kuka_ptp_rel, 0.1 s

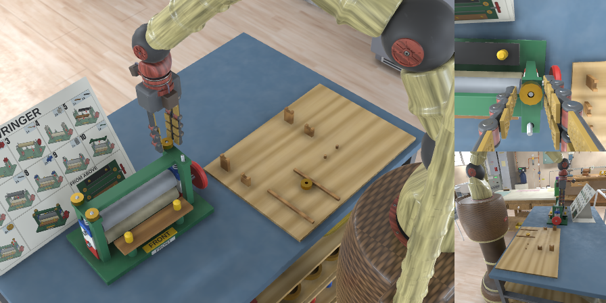R joints -14 28 34 74 0 44 -167, 656 159 1054, -1 0 -100, 1 -100 0, 36. Torso joints 407. Base. Camera -245 782 2110, 52 -47 -71, -70 -71 -4

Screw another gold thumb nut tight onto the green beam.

PTP_REL {A1 0.01, A2 0.07, A3 -0.04, A4 -0.07, A5 0.00, A6 0.06, A7 1.40}
GRIP(18.5)
